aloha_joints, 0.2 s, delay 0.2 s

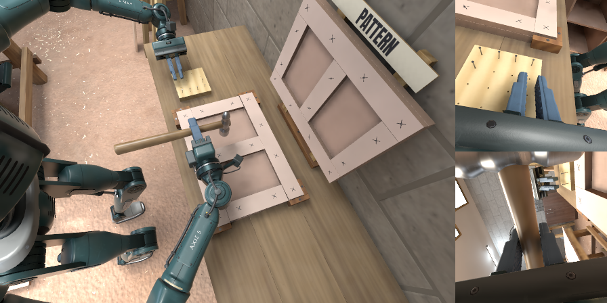R joints 42 31 -56 90 -42 46 4, 463 33 130, -1 100 0, 0 0 -100, 23. L joints 69 63 -91 70 -29 74 -106, 477 302 52, 0 -86 -51, -100 1 0, 13. Torso joints 351. Base. Camera 417 -295 646, 19 39 -90, 94 -34 5
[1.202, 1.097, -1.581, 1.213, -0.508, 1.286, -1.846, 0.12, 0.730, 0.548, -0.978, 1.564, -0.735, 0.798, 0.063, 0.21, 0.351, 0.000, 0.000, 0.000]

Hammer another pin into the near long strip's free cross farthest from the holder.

[1.196, 1.092, -1.583, 1.206, -0.510, 1.283, -1.853, 0.12, 0.729, 0.544, -0.978, 1.561, -0.734, 0.797, 0.053, 0.00, 0.350, 0.000, 0.000, 0.000]
